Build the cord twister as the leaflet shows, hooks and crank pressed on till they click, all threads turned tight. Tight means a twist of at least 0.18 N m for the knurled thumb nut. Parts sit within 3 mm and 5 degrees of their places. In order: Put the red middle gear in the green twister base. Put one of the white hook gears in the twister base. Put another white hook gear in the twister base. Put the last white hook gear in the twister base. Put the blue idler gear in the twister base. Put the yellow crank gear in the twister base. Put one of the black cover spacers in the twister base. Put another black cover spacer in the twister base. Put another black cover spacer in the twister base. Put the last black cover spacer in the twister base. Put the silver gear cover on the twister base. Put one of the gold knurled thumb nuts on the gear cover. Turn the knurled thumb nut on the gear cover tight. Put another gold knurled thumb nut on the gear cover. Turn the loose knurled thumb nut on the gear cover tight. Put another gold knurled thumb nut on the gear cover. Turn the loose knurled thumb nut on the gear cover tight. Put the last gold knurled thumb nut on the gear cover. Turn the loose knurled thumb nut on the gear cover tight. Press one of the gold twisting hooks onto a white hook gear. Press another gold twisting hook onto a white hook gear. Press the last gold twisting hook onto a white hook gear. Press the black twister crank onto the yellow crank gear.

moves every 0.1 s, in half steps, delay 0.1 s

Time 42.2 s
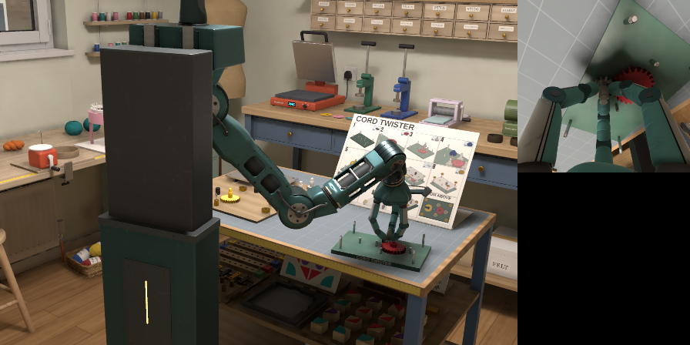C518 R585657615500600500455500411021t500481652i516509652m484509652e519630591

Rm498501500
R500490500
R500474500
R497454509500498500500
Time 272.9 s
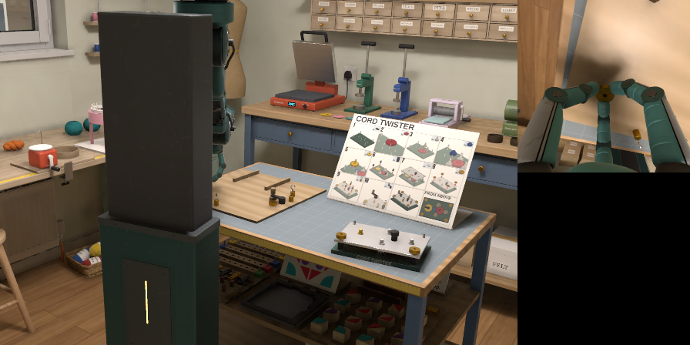C518 R455649720500600500570500428020t500484652i516509651m483510652e466593642

R545434461
R565452445498498501500
R575474437
R580490434
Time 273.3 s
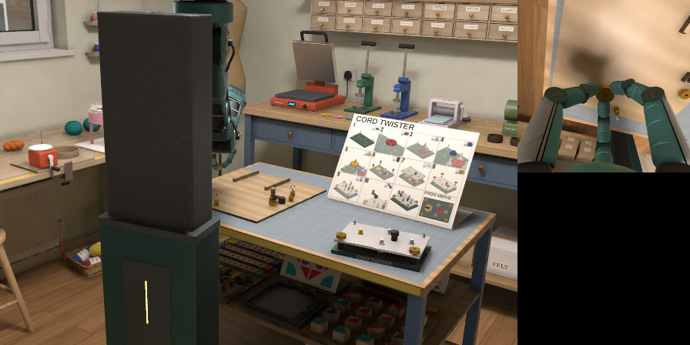C518 R468638710500600500570500429020t500484652i516509651m483510652e472599634

R580498432
R580500432
R580500434498502501500
R578500434500504500500
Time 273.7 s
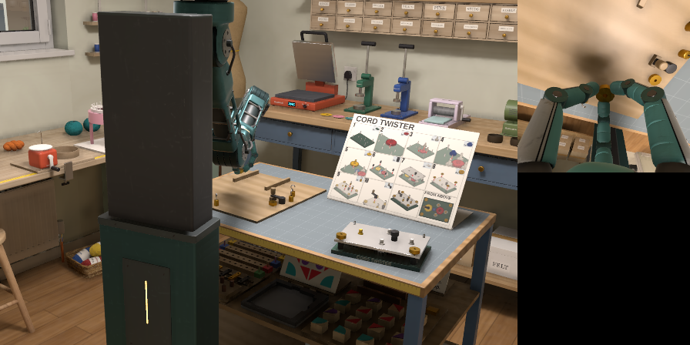C518 R486638695499600500570501429020t500484652i516509651m483510652e479605624

R580502434499506498500
R580502434498508499500
R580500434498508501500
R578500432498508501500
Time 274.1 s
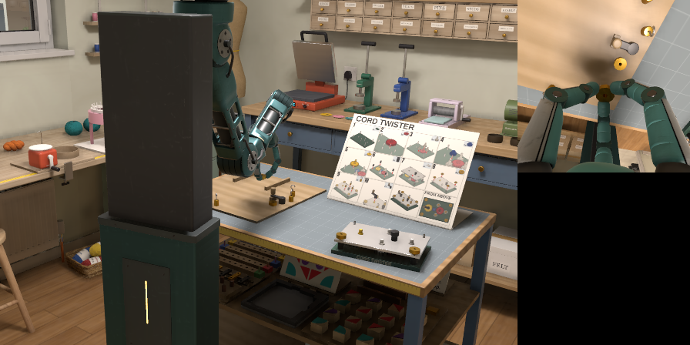C518 R503638681499600500566501425020t500484652i516509651m483510652e485608615

R578500434499510498500
R578500434499512498500
R580500432498514501500
R578500434498516501500
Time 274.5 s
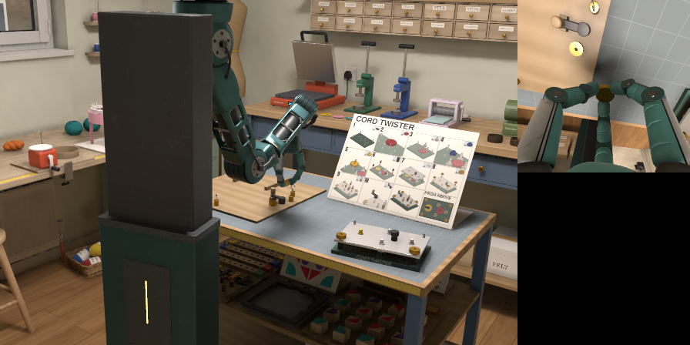C518 R521638666499600500559501419020t500484652i516509651m483510652e490609608

R578500434499520498500
R580500434499522498500i485493493m517490491
R580500434498522499500
R578498434498522501500
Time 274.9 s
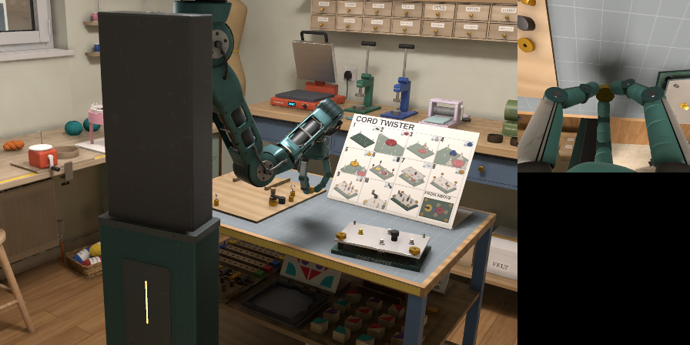C518 R539638651500600500545500411020t500484652i516509652m483510652e497608603

R578500434500520500500
R578504434499514498500
R578512432i485493493
R568522442499498498500i485493493
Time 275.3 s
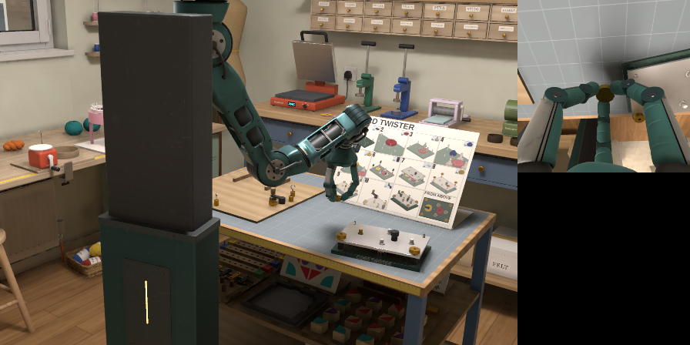C518 R554639639500600500536500407020t500484652i516509652m483510652e503606599

R552536457500488500500i485493493
R532540474498484501500i485493492
R514532490499486498500i485493492
R501520498499490498500i485493492
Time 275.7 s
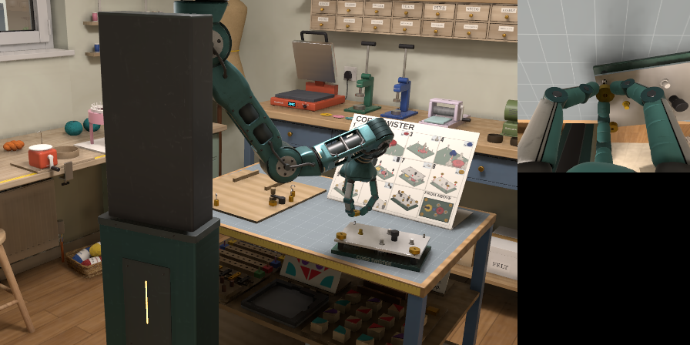C518 R564647630499600500543500410020t500484652i516509652m483510652e510603596

Ri485493493
Ri485493493
Ri485493493
Ri485493492
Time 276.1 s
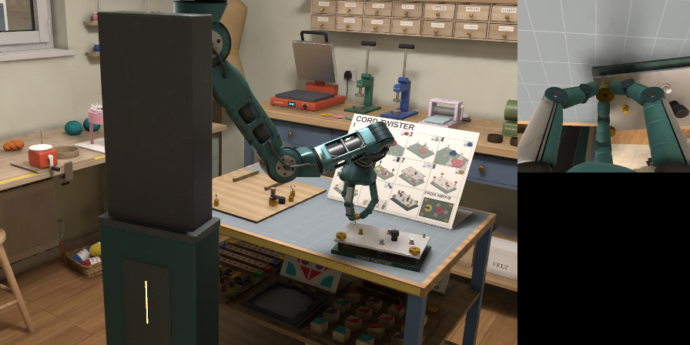C518 R564648630500600500546500411020t500484652i516509652m483510652e510603596

R499502502i485493492
R498504507i485493492
R498508507i485493493
R501510502i485493493
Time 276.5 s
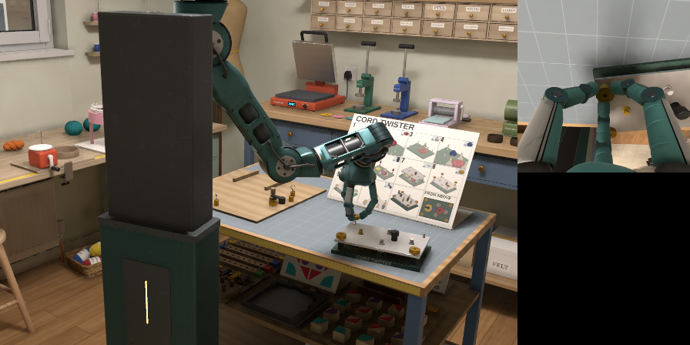C518 R564649631500600500546500411020t500484652i516509652m483510652e510603596

R500510500i485493493
R500510500i484493492
R500508500500522500500i484493492
R500504500500560500500i484493492
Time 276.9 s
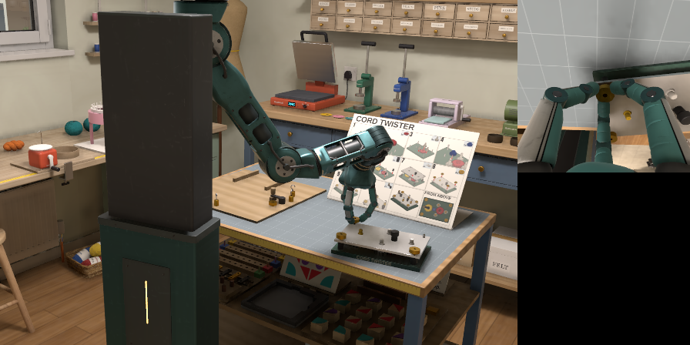C518 R564651631500600500540500408020t500484652i516509652m483510652e509603596

R499502498500586500500i485494492
R498502499500594500500i484494492
R498502499499594498500i484494492
R498502499499594498500i484494492
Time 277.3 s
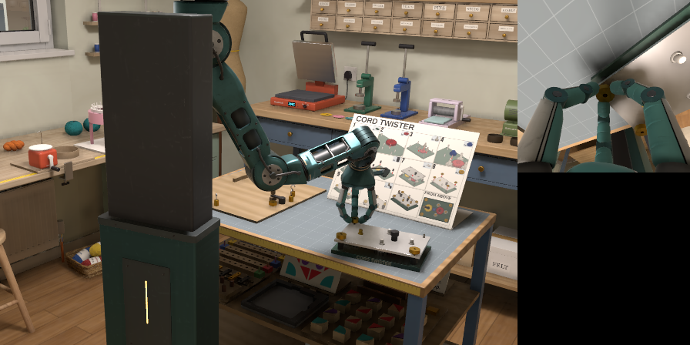C518 R564651631500600499475499403020t500484652i516509652m483510652e499609594

R496502499500596500500i484494492
R496502499502596499500i484494492
R496502501501574498500i484494492
R494502502499536498500i484494492
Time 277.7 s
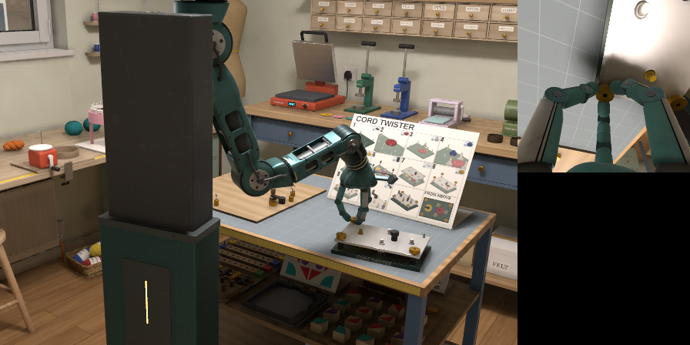C518 R565651631500600500424500435020t500484652i516509652m483510652e493611594

Ri484494492
Ri484494492
R494502502501500502500i484494492
Ri484494492
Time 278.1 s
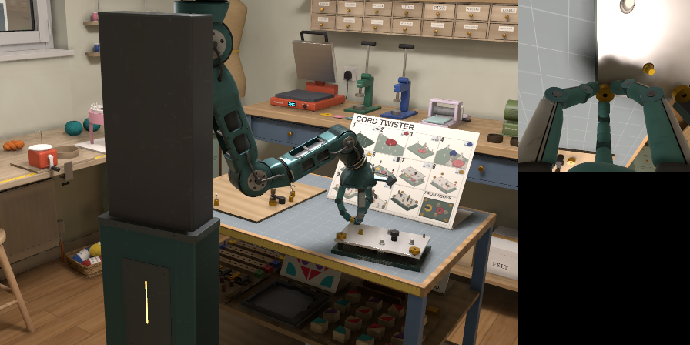C518 R565651631501600500419501442020t500484652i516509652m483510652e492611595

Ri484494492
R498500501500500500500i484494492
Rt499513494i484494492
Rt499513494i484494492
Rt499513494i484494492
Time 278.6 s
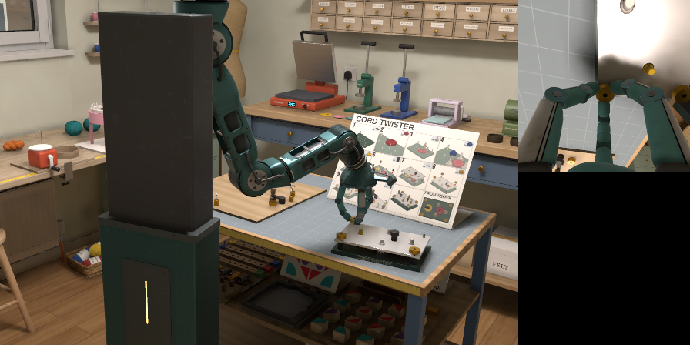C518 R565651631501600500419501442020t500484652i516509652m483510652e492611595

R500500500t499513494i484494492
Rt499513494i484494492
Rt499513494i484494492
Rt499513494i484494492
Rt500509496i489496495m512493494
Rt500503499i497499499m504498499
Rt500499500i501500500m499500500
Rt500499500i501501500
Rt500498500i501501500m499501500
Rt500498500i502501500m498501500
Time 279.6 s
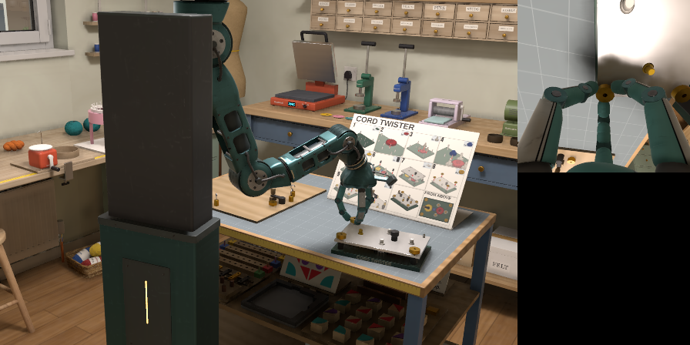C518 R565651631501600500419501442025t500481653i518511652m481511653e492611595

Rt500494500i504502500m496502500
hold
Ri502501500m499501500
hold
R500496500
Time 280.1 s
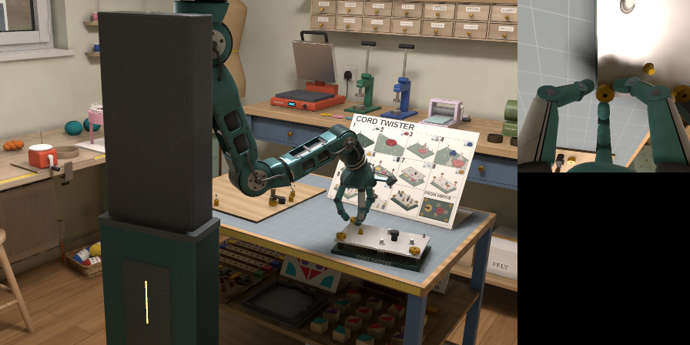C518 R565651631501600500419501442033t500476653i522512652m478513653e492611595

R498488499
R498480499
R498478499
R499478498
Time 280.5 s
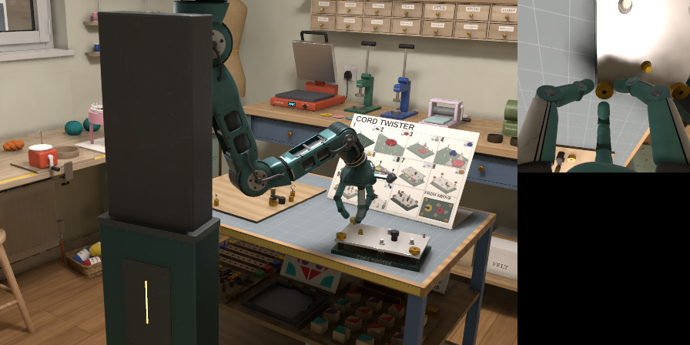C518 R564648631501600500419501442033t500476653i522512652m479512653e492611595

R500488500
hold
hold
R500498500501494502500t500502500m501500500
